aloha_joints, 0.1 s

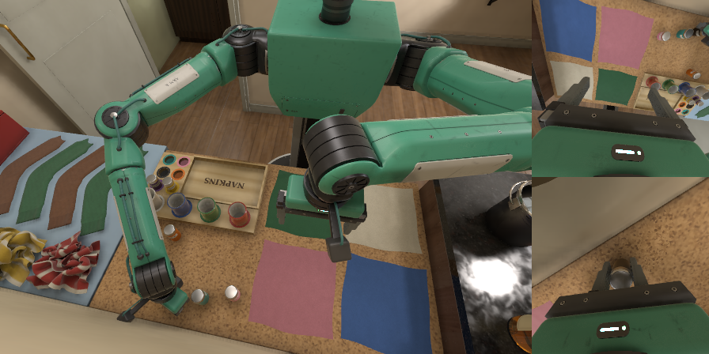R joints 88 38 -109 70 84 -63 56, 750 -334 38, 20 -7 -98, -35 -94 0, 35. L joints 112 16 -91 85 -69 97 -110, 578 3 375, 0 0 -100, 0 -100 0, 110. Torso joints 626. Base. Camera 762 -43 817, -51 -12 -85, -18 98 -3
[1.959, 0.283, -1.584, 1.490, -1.208, 1.694, -1.915, 1.00, 1.535, 0.668, -1.901, 1.228, 1.472, -1.100, 0.983, 0.32, 0.626, 0.000, 0.000, 0.000]

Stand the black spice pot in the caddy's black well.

[1.962, 0.283, -1.582, 1.488, -1.206, 1.697, -1.915, 1.00, 1.563, 0.672, -1.918, 1.243, 1.489, -1.107, 0.987, 0.29, 0.624, 0.000, 0.000, 0.000]
